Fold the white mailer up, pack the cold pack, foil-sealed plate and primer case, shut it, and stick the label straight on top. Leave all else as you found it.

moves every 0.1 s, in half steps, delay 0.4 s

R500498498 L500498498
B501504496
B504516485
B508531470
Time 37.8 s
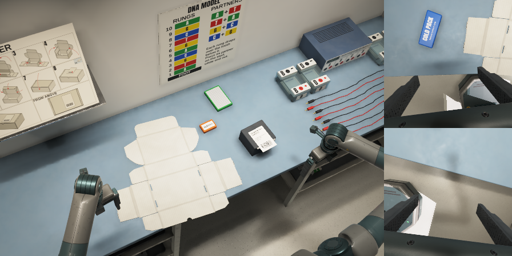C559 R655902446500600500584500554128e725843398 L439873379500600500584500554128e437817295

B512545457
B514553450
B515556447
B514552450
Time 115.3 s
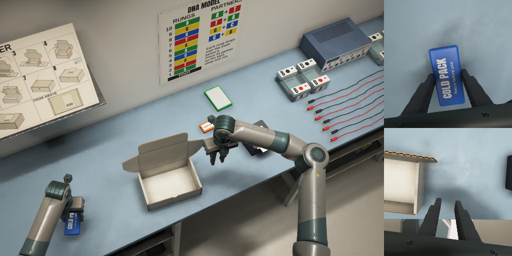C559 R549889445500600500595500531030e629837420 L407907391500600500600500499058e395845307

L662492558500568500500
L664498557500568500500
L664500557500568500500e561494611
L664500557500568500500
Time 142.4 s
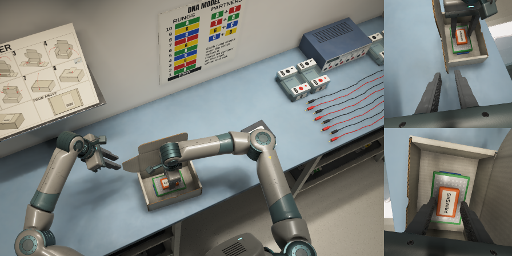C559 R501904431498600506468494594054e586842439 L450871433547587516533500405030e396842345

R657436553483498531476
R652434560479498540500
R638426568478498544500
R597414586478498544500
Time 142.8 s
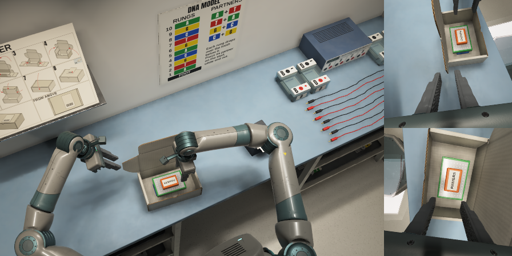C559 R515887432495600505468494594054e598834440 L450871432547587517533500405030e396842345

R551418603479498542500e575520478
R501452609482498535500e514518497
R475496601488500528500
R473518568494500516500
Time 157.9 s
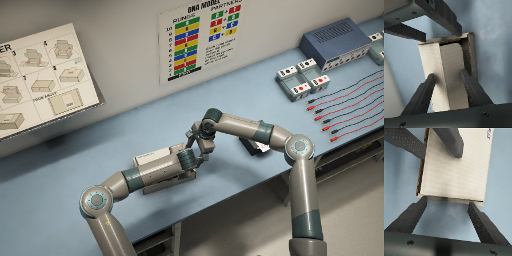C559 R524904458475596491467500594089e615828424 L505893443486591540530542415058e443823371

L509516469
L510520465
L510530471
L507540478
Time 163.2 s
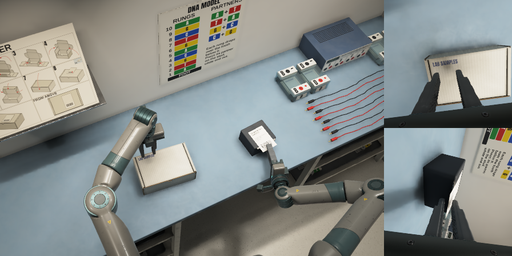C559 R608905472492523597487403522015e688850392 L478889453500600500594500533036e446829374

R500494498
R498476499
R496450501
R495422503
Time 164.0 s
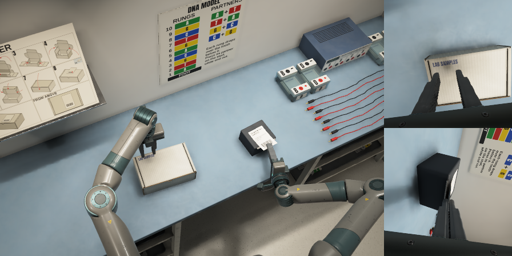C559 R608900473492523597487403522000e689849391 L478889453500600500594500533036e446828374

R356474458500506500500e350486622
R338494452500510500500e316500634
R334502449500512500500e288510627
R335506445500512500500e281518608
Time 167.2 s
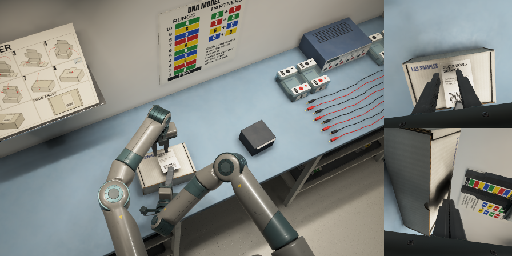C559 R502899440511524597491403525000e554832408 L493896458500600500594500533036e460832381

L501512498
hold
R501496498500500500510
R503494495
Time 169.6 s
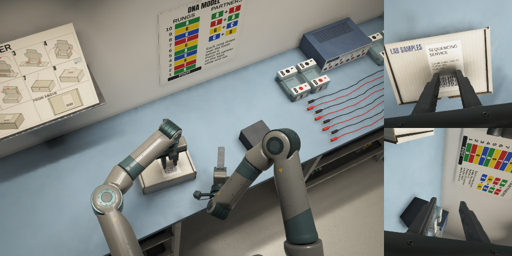C559 R553876449511524597491403524060e591795411 L501901444500600501594500533036e448834376

L498458499498500500540e503476497
L466424506500500500540e494456491
L432402516500500500527
L399402524
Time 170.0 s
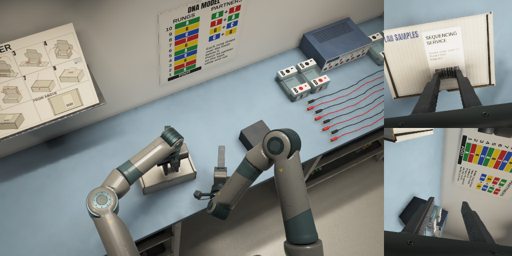C559 R553876449511523597491403524059e591795412 L502904440500600501594500533036e447835375

L385412527
L392432528
L413452523
R501498498 L446472513
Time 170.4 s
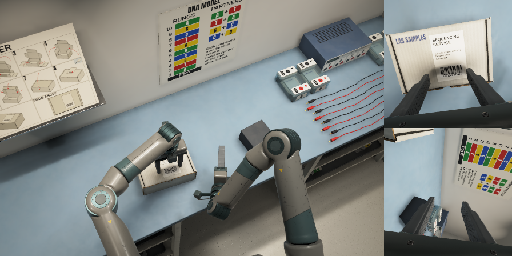C559 R553876449511523597491403524059e591795411 L496893442500600500594500533080e444828373

hold
L492494500
hold
hold
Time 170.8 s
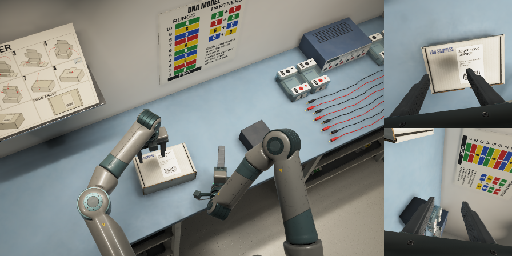C559 R552876449511523597491403524059e591795412 L480883446500600500594500533080e442825371

hold
hold
hold
hold
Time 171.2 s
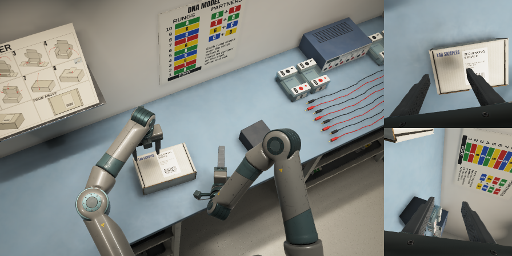C559 R552876449511523597491403524059e591795411 L477882447500600500594500533080e441824370

hold
hold
hold
hold
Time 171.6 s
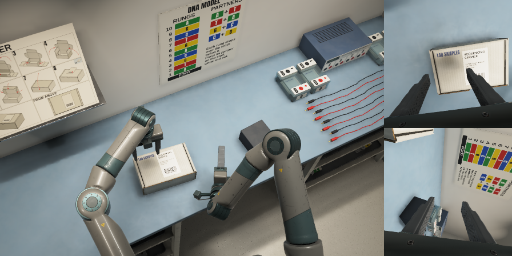C559 R552876449511523597491403524059e591795411 L477882447500600500594500533080e441824370

hold
hold
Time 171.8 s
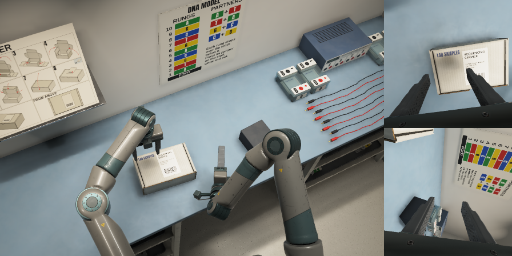C559 R552876449511523597491403524059e591795411 L477882447500600500594500533080e441824370

hold
hold
hold
hold
hold
hold
hold
hold
hold
L501498498
done
